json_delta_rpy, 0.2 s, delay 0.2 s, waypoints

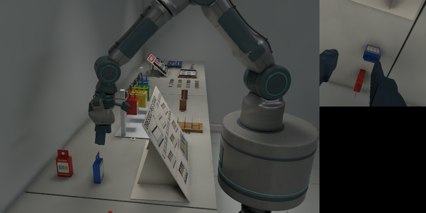R 559 284 160, 14 2 -99, -18 98 -1, 63. Base. Camera 127 1090 611, 25 -90 -34, -96 -27 1

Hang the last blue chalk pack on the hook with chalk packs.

{"arm": {"position": {"x": -1.8, "y": 27.7, "z": -28.9}, "rotation": {"roll": 0.5, "pitch": -0.4, "yaw": 1.5}}, "base": {"forward": 0.4, "left": 0.0, "turn_left": 0.0}}
